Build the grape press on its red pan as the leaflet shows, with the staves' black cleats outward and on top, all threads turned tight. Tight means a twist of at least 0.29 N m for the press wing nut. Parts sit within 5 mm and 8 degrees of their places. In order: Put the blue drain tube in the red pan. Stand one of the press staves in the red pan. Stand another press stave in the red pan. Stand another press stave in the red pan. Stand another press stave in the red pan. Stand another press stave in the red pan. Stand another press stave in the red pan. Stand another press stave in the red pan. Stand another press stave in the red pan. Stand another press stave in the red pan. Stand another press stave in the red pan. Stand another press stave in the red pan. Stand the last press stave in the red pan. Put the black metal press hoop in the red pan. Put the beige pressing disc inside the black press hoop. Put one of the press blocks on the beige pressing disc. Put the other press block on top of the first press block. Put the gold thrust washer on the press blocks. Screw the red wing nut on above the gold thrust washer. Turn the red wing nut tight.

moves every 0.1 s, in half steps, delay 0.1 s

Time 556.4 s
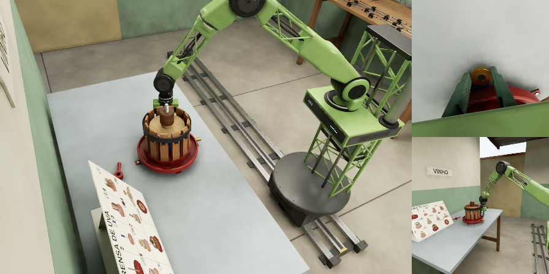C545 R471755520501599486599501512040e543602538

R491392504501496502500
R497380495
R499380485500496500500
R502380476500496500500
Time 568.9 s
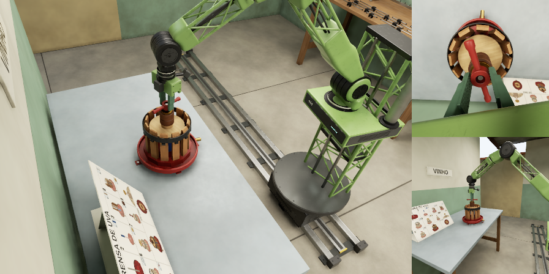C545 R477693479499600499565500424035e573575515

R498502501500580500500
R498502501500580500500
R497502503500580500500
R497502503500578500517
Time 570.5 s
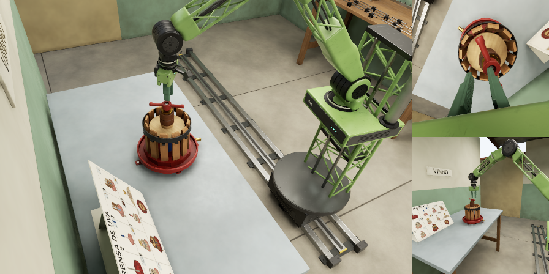C545 R478686487500600500481500402021e576571519

R521524517
R523536497
R527536482
R530528470
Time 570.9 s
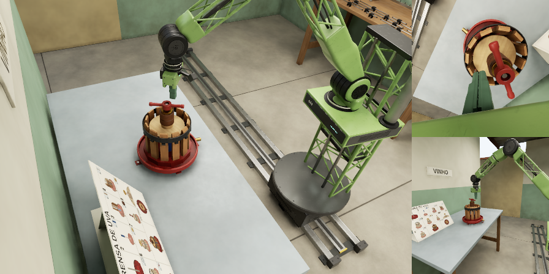C545 R483692489500600500481500402000e577570521

R527518453
R517512436
R493506426
R467502429
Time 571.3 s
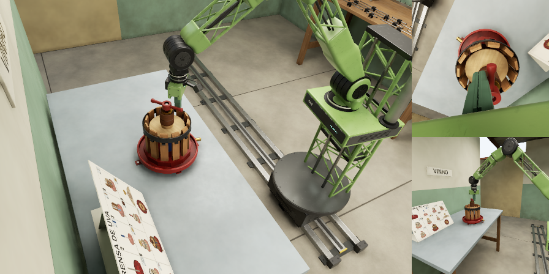C545 R487696478500600500481500402000e579570515

R441502447
R425500476
R422502510
R429502539
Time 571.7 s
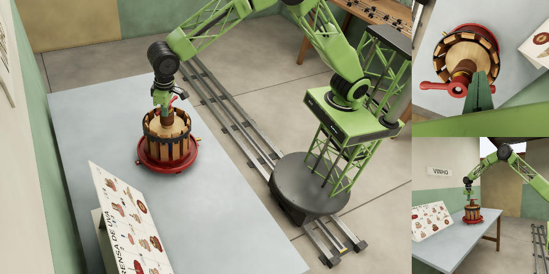C545 R474696469500600500481500402000e571579509

R454500565
R484500578
R519498578
R546498566
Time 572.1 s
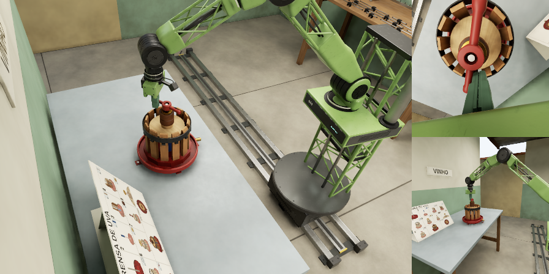C545 R467696483500600500481500402000e565583515

R560498541
R557498518
R536502504
R514500501
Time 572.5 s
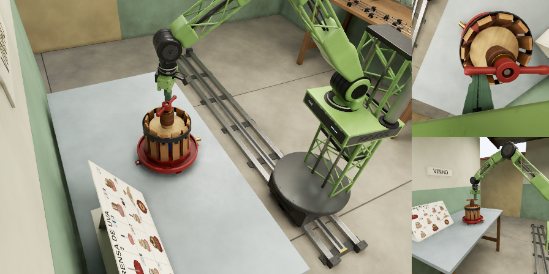C545 R478696491500600500481500402000e572574521

hold
hold
R523500489500500498500
R543500475
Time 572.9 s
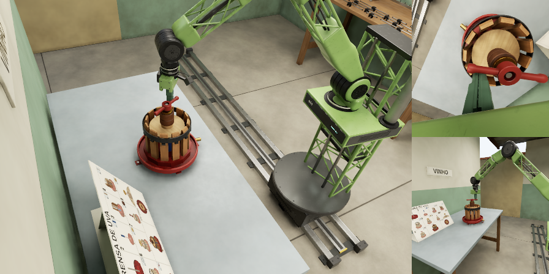C545 R479696491500600500481500402000e573573521

R546498451
R534498434
R508502424
R479500425
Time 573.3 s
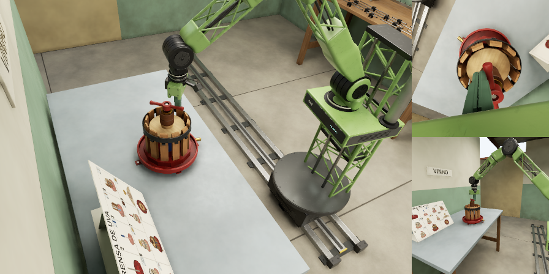C545 R488696479500600500481500402000e578570516

R448502441
R430502465
R422502498
R426502526
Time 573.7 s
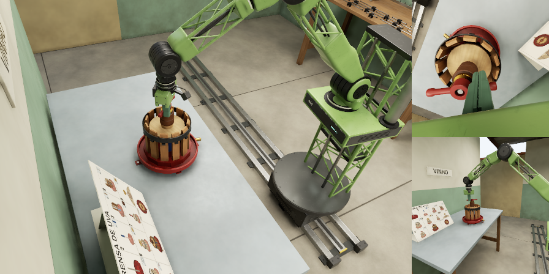C545 R476696469501600500481500402000e572579509

R446500555
R470500573
R502498579
R531498571
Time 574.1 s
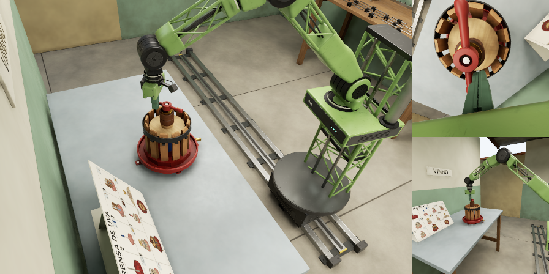C545 R466696481501600500481500402000e565584514

R558498551
R576498526
R578500492
R570498463
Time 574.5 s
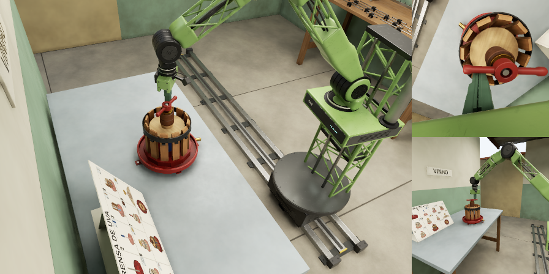C545 R479696490500600500481500402000e572574520

R546500437
R520500425
R487502423
R460502433
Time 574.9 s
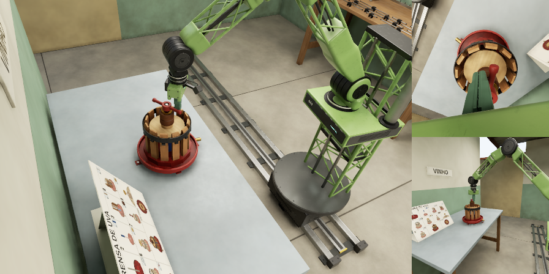C545 R487696476500600500481500402000e578571514

R434500458
R421502486
R424502519
R436502545
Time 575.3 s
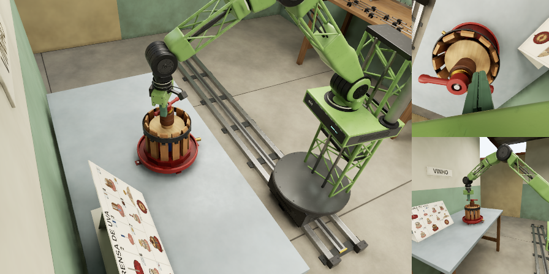C545 R473696469501600500481500402000e570580508

R462500567
R490500578
R523498575
R551498561
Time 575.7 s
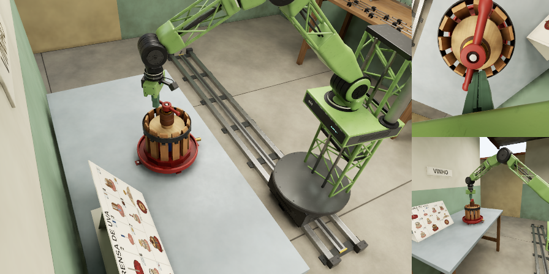C545 R467696484501600500481500402000e565583515

R572498533
R579498504
R572500472
R558498446
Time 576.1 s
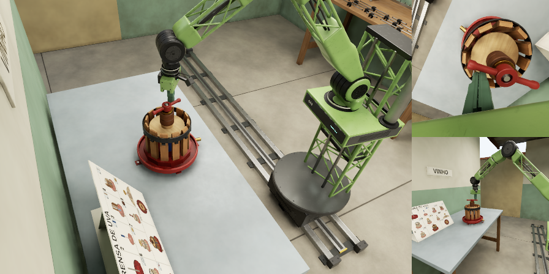C545 R482696489500600500481500402000e574573520

R528500426
R498500421
R465502430
R442500447
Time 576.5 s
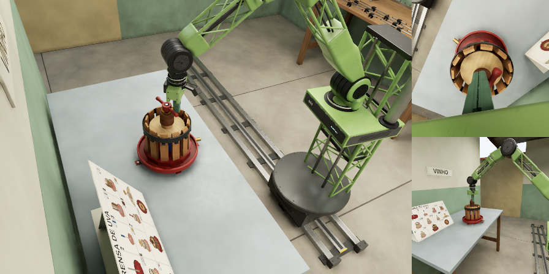C545 R486696474501600500481500402000e578572513

R427502477
R422502506
R431502539
R449502560
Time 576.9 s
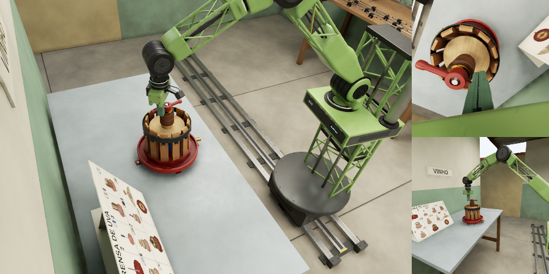C545 R471696471501600500481500402000e568582509

R476498560
R494498550
R501500529
hold
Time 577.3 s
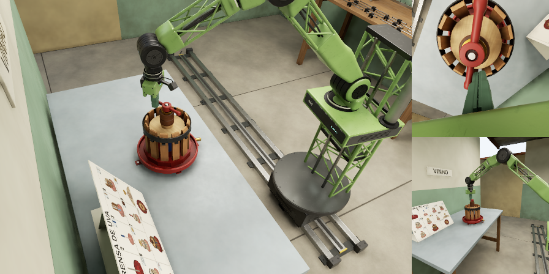C545 R466696482501600500481500402000e564583515

R500500500
hold
hold
R501500504
R502500509
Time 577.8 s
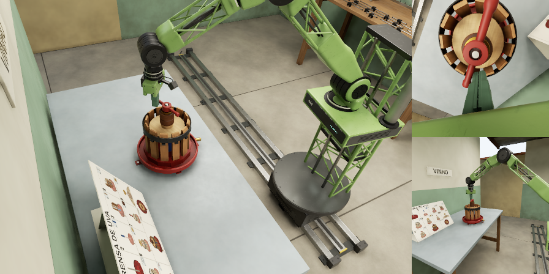C545 R466696483501600500481500402000e564583516

R504498511501498502500
R505498512
R507498512500500500500
R507500512
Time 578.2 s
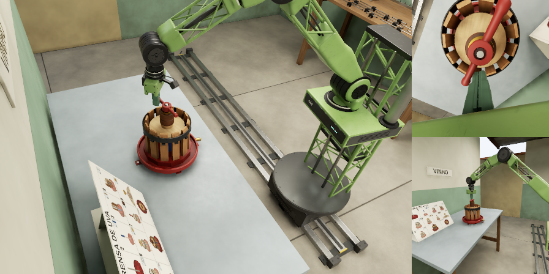C545 R467696484499600500482500402000e566582517

R507500512
R509500512
R509500514
R498500500500500500500
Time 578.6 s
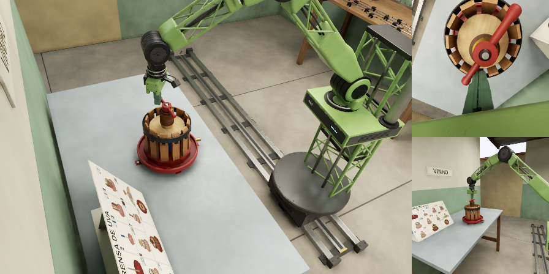C545 R468696486499600500481500402000e566580518

hold
hold
hold
hold
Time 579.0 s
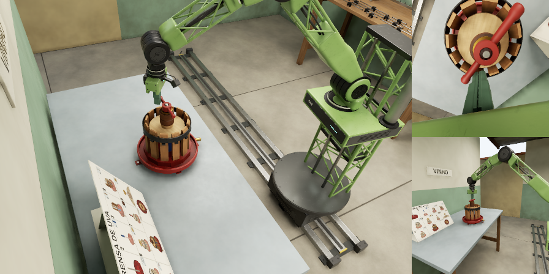C545 R467696486499600500481500402000e566581518

hold
R509500506
R516500512
R514500511
hold
R509500506
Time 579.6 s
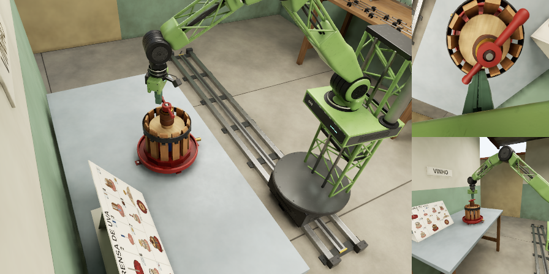C545 R468696487499600499482499402000e567579519

hold
hold
R502496499501500496500
R496488493503500495500
R496462493
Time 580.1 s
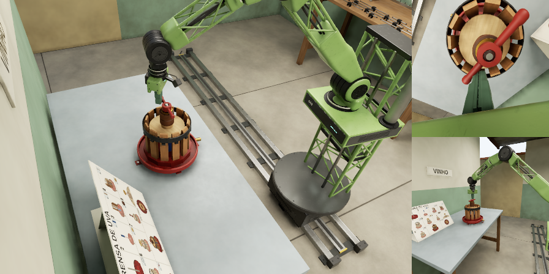C545 R468696487499600499481499402000e567580518

R501436496
R511420505
R521414507500500500540
R542414514500500500540
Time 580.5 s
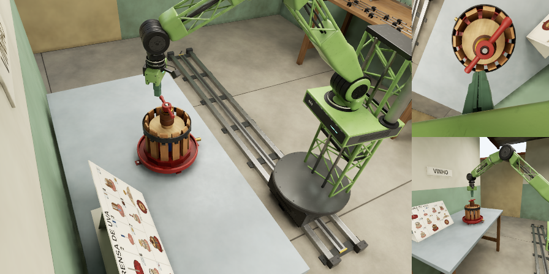C545 R468684486501600501481501402000e570577519

R559420518500500500540
R573434523500500500540
R577450524500500498540
R571466523500500498537
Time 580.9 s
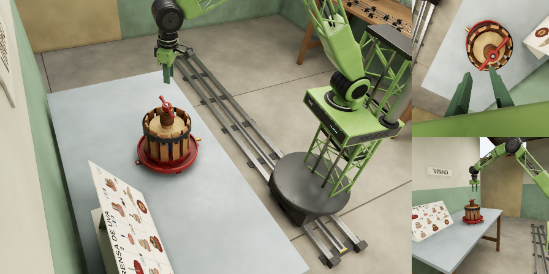C545 R480667490500600500481500402043e584564523

R555478519
R532488512
hold
hold
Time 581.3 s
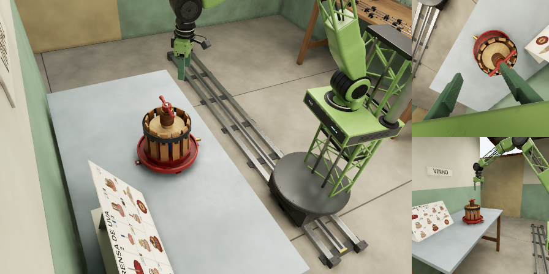C545 R492661494500600501481501402080e595556527

hold
hold
hold
R500500498
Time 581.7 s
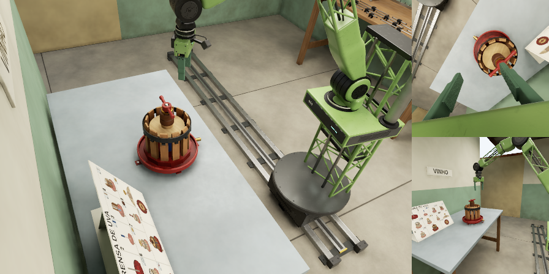C545 R492661494501600501481501402080e594556527

R499500498
hold
hold
hold
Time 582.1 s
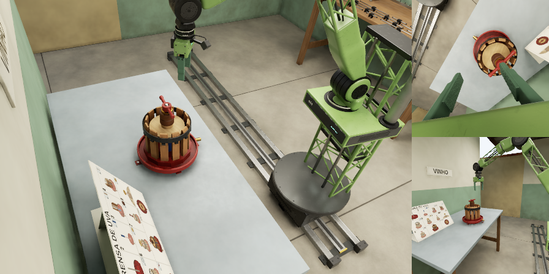C545 R492661493501600501481501402080e594557527

hold
hold
hold
hold
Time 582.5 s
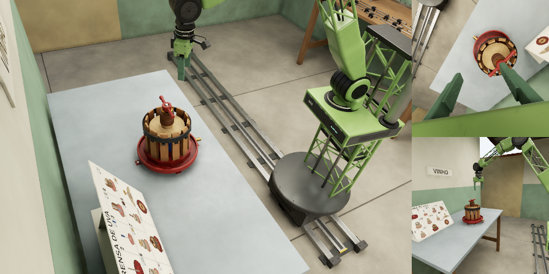C545 R492661494501600501481501402080e594556527

hold
hold
hold
hold
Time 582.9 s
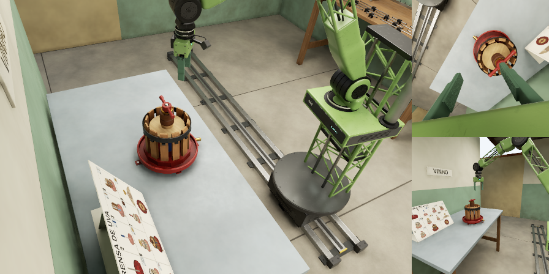C545 R492661494501600501481501402080e594556527

done
